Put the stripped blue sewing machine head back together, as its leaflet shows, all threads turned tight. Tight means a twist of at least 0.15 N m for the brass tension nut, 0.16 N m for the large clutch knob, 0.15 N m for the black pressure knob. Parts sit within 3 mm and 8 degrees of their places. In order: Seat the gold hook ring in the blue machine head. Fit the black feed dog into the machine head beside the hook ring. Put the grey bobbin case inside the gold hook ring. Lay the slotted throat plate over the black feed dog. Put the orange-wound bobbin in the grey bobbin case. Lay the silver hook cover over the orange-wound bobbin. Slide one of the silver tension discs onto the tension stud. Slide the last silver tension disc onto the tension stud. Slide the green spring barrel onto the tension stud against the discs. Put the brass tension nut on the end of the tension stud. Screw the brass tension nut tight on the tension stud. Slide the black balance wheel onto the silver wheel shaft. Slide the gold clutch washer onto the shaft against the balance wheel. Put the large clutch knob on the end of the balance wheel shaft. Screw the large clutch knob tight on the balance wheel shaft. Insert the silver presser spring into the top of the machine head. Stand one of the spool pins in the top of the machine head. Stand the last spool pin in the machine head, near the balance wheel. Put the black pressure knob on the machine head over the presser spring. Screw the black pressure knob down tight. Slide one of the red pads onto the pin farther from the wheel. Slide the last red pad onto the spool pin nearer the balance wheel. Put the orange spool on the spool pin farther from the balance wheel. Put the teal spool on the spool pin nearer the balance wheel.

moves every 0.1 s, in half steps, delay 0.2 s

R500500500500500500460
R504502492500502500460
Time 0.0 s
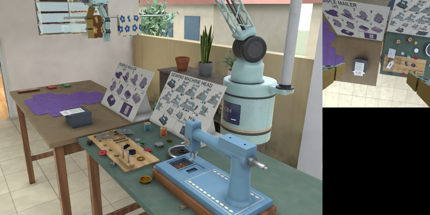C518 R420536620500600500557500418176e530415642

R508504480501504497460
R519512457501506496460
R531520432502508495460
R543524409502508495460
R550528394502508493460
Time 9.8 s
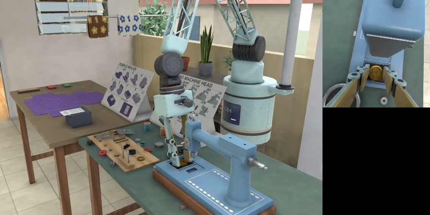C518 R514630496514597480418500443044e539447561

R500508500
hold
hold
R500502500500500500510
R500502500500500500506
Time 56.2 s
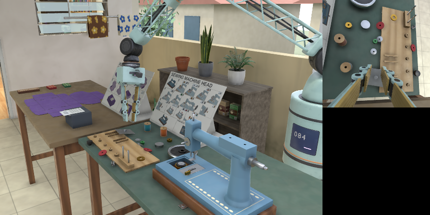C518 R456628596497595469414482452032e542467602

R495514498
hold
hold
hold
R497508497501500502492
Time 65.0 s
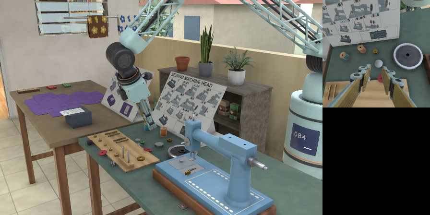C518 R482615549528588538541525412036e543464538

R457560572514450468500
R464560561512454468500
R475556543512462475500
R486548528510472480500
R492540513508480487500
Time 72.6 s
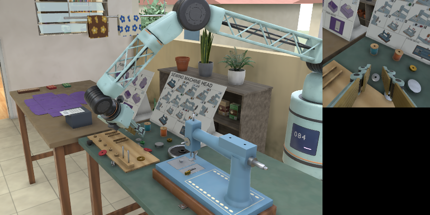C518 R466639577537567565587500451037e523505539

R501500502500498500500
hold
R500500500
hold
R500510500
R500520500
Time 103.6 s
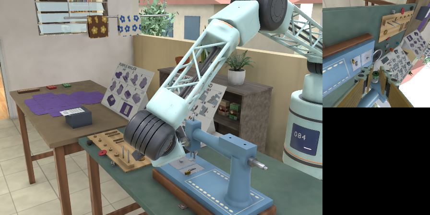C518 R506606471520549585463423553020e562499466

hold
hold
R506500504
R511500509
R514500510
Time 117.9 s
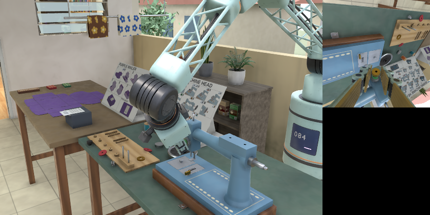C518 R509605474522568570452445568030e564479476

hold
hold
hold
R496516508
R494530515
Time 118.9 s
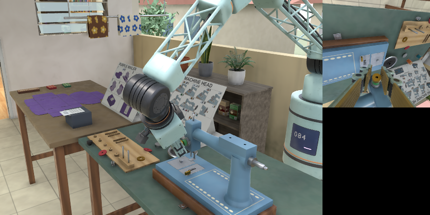C518 R508609475526572564450453573030e562479480

R509470484
R503478497
R496486506
R490504514
R489522517
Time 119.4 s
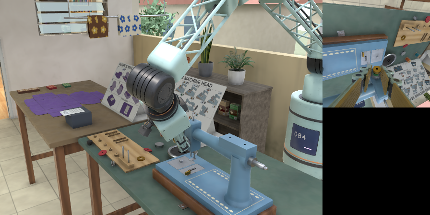C518 R510603473525572564450453573030e565475480

R489532517
R490532514
R497524503
R504514494
R510494486
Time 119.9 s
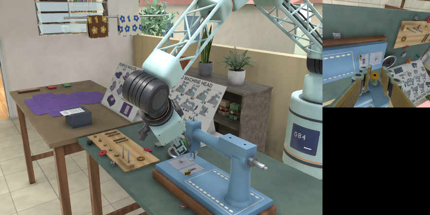C518 R508608476526572564451453573030e562478481

R511476483
R511468483
R508470487
R503478497
R494486508
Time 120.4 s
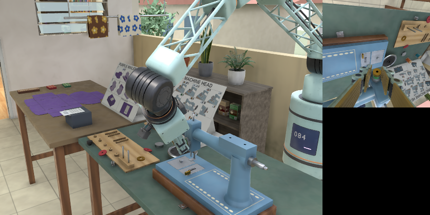C518 R510605473525572564450453573030e564476480

R490504514
R488524515
R489532517
R490532514
R497524503
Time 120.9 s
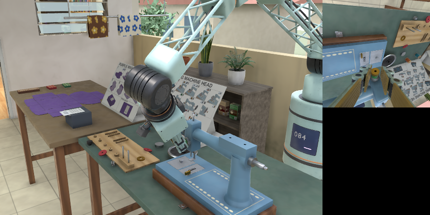C518 R509605475526572564450453573030e563475480

R504514494500498500500
R510494486
R512476485
R510470486
R508470487
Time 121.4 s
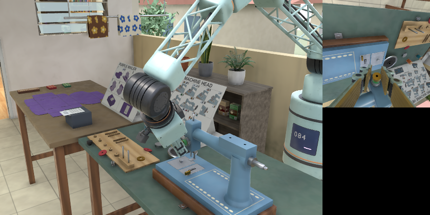C518 R509608474526572564450453573030e562478480

R502478495
R494486506
R490506514
R489524517
R489532517
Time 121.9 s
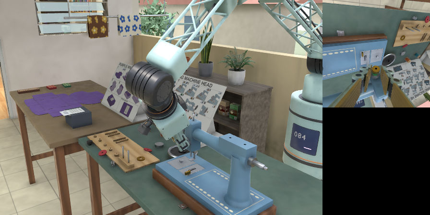C518 R510602473525573564450453573030e564474480

R490530514
R498524505
R504516494
R506508492
hold
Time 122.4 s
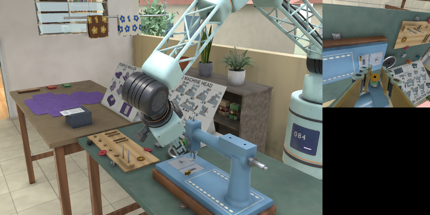C518 R508609476526572564450453573030e561478481

hold
R506488494
R509474489
R511466483
R508470487
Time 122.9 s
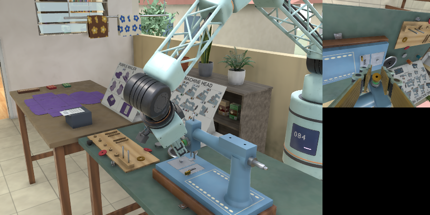C518 R509608475526572564450453573030e562478480

R501478497
R496486506
R490506514
R489524517
R489532517
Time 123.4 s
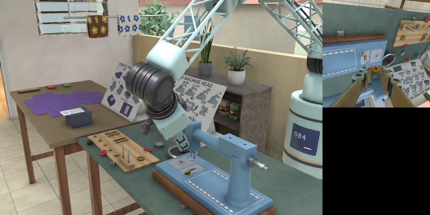C518 R510602473525573564450453573030e565474480

R490532514
R498524505
R504514494
R510494486
R509476484
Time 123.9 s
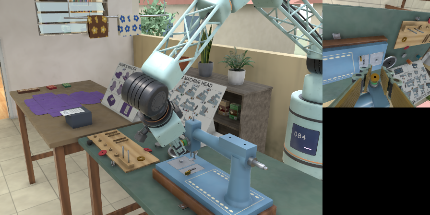C518 R508609476526572564450453573030e561478481

R509468484
R508470487
R503478497
R496488508
R490506514
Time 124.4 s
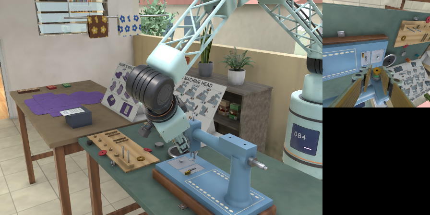C518 R510603473525573564450453573030e564475479

R489524517
R489532517
R490530514
R497524503
R504514492
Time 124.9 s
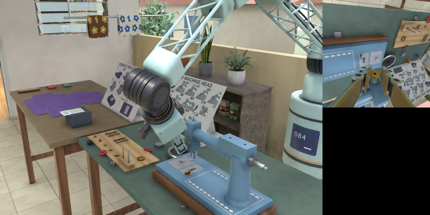C518 R508606475526572564450453573030e562477481

R510494486
R512476485
R512468485
R508470487
R501478496
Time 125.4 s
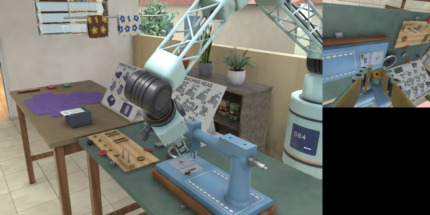C518 R510606474525572564450453573030e563477480

R494486506
R491506516
R491522516
R491532516
R491532516
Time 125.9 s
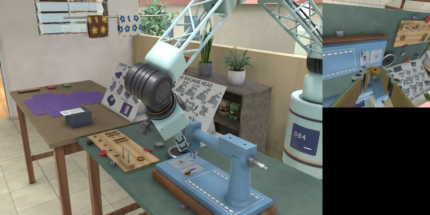C518 R509603474526573564450454573030e564475480

R498524505
R504514494
R510494486
R509478484
R510468486
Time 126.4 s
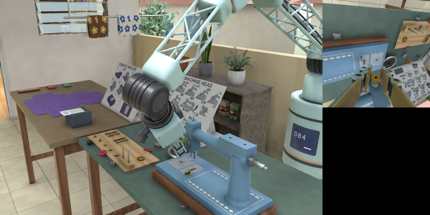C518 R508609475526572564450453573030e561479480

R509470484
R507480489
hold
hold
hold
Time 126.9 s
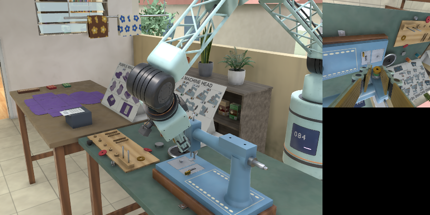C518 R510603472525573564450453573030e565475479

R496498506
R491496511
R490506514
R490522514
R489532517
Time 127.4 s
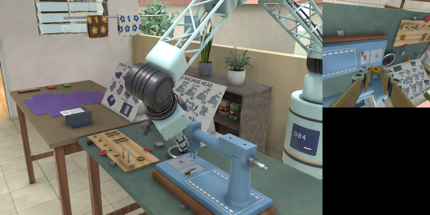C518 R510602473525572564450453573030e564475480

R491532516
R498524505
R504514494
R508494487
R511476483
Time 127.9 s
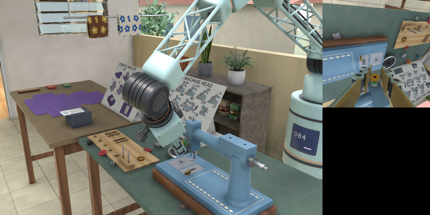C518 R508609476526572564450453573030e561478480

R509470484
R508470487
R503478497
R496486508
R490506514
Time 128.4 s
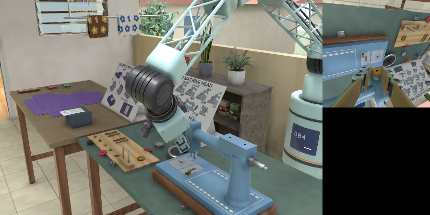C518 R510603473525573564450453573030e564475480

R488524515
R489532517
R491534516
R498524507
R504516494
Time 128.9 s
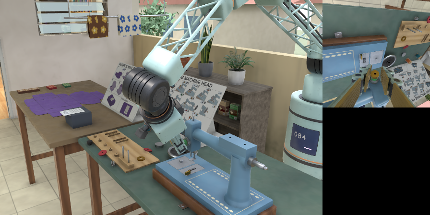C518 R508607475526572564450453573031e562477481

R510494486
R509476484
R509468484
R510470486
R503478497
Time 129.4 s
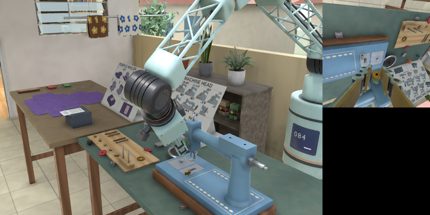C518 R509606474525572564450453573030e563477480

R496484506
R488504513
R489524517
R489534518
R491532516
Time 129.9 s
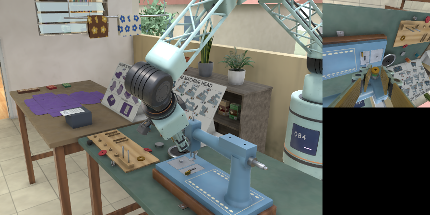C518 R509603473525573564450454573031e564474480

R498524505
R504516494
R511496488
R510476486
R511466483
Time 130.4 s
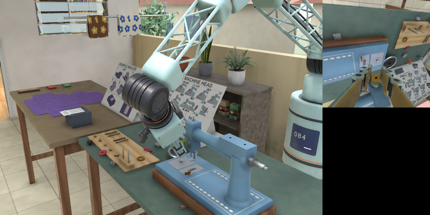C518 R508609475526572564450453573030e561479480

R509468484
R504480492
R498490501
R494506506
R495514510
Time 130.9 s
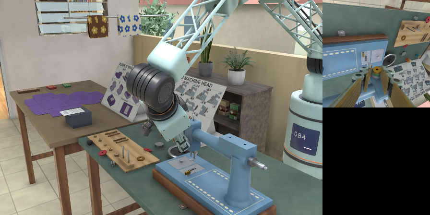C518 R510603473525573564450453573030e565475480

R496514508
hold
hold
hold
R500500500500500500481
hold
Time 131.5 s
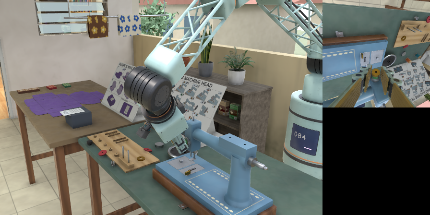C518 R509605474526572564450453573030e563476480

hold
hold
R500500500503500501500
R500500500506500504500
R500500500514500510500
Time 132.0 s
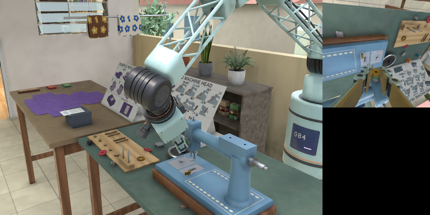C518 R509605474526572564450453573024e563476480

R501500497523500517500
R501502497533500522500
R501502497541500526500
R501504497543502527500
R501504497544502529500
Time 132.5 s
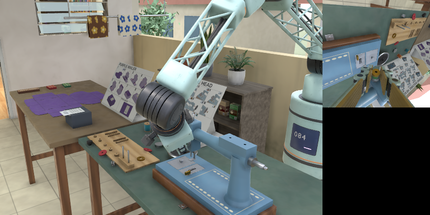C518 R509605474518564575456437564024e566481473

R501502497537500527500
R500504500531500523500
R500502500523500517500
R500502500517500511500
R500500500509500507500
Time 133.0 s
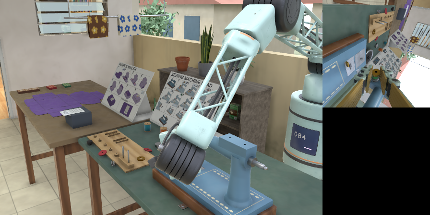C518 R510606473506535593475410536023e568500459

hold
hold
R500500500511500509500
R500502500522500516500
R499502498519500512500
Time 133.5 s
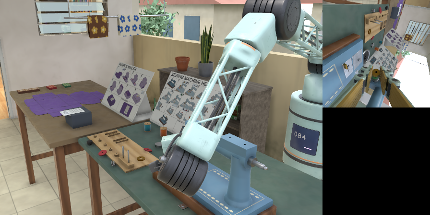C518 R510606473504528596481406529023e568505457

hold
hold
R500500500500500500540
R500500500500500500540
R500500500500500500540
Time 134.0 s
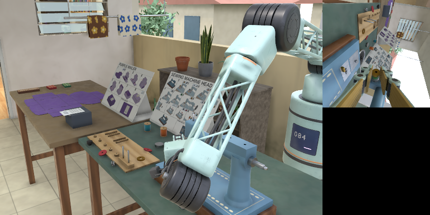C518 R510606473503519598487403519023e568512454

R502500499500500500540
R500500500500500500540
R500500500500500500540
R500500500500500500540
R500500500500500500540
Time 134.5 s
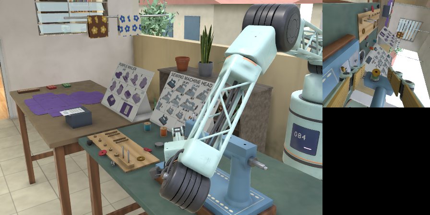C518 R510606473503519598487403519080e568512454

R500500500500500500540
hold
hold
hold
R499500498
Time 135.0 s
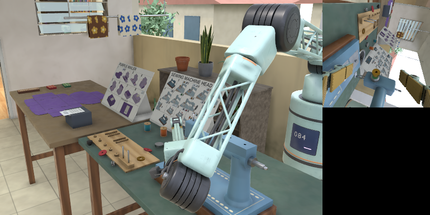C518 R510606473503519598487403519141e568512454

R491500493
R478500486
R462500477
R453500474496500501500
R453504487480506509500
R458506508463512515500
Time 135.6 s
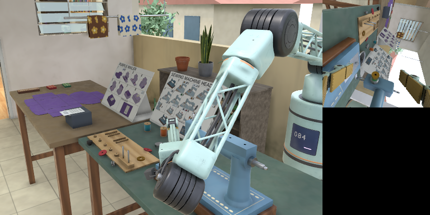C518 R506606470503519598487403520141e566517454

R477506538453514516500
R496510554452514514500
R508508567452516514500
R513510574451518513500
R520510582451520511500
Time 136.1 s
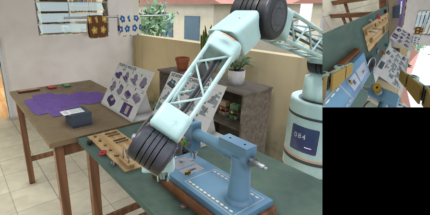C518 R498608475509546588500411546141e562502465

R526512588451524511500
R530516593448526509500
R532520599448526508500
R536522604447528506500
R535524602449528505500
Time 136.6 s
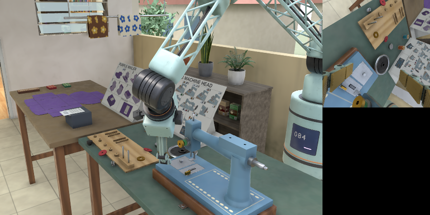C518 R503613496515577562520436575141e561466492

R536526598451528504500
R533532590453526504500
R531538582454526501500
R527542573457526498500
R520544557463522498500
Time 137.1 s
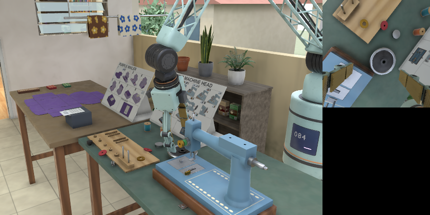C518 R512619520520595525540469587141e562444528

R513542538470518498500
R507534519478512499500
R503526509487508498500
hold
R500504500
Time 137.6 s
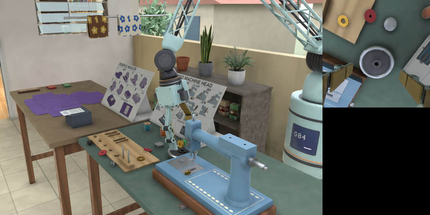C518 R518631535521597488557498582141e555445553

hold
hold
R498510501
R497520499
R497530499
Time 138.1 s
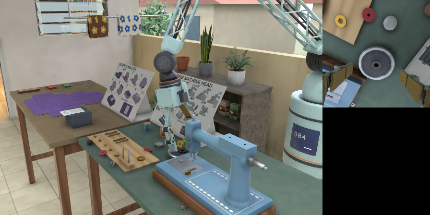C518 R518633535521597485558500581141e554446555

R500532500
R500532500
R498530501
R500526500
R500520500
